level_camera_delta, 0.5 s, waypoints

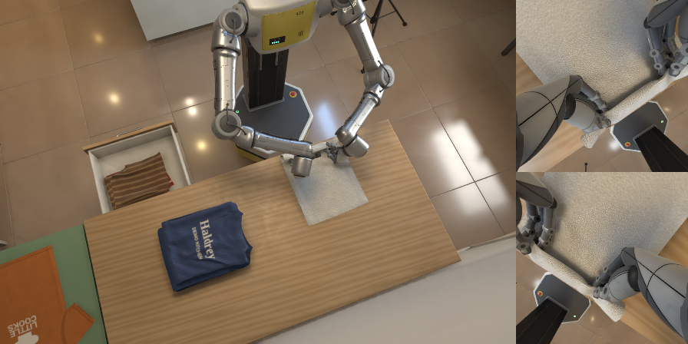R 184 1627 633, -19 57 80, 27 82 -51, 0, tips 17 40 136, 26 55 136, 6 56 135, -12 52 131. L 334 1628 693, -36 56 74, -11 -82 57, 4, tips 16 -38 136, 25 -58 135, 7 -59 135, -12 -52 131. Base. Camera 2459, 0 94 33, 100 0 0

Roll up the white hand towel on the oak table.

R501500498474500491510t500498499i499509499m500508500r500512500 L502500496475500490504t500500499i499495500m500496500r500488501 B500500500
